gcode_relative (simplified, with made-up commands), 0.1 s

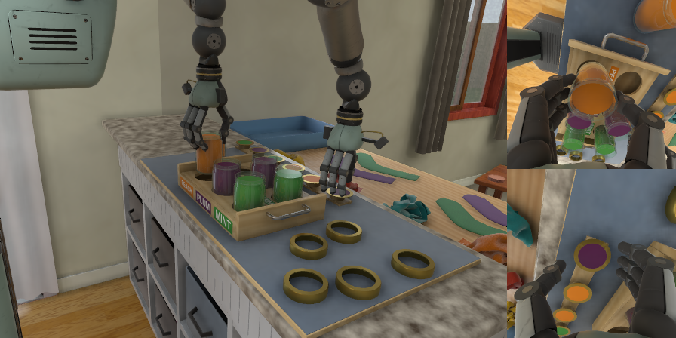R 649 -123 62, -1 -1 -100, -92 -39 2, 80, tips 0 -50 145, 23 47 147, 0 48 147, -23 47 146. L 395 87 143, 0 0 -100, 99 16 0, 61, tips 0 41 145, 23 -31 146, 0 -38 147, -23 -28 146. Camera -21 -736 399, 52 78 -34, 84 -54 4

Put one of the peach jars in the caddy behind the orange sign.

T1 G91 G1 X0.0 Y0.0 Z0.0 A0.0 B0.0 C0.0 S79.3
T2 G91 G1 X-0.6 Y-1.4 Z-5.0 A0.2 B0.0 C0.0 S46.3
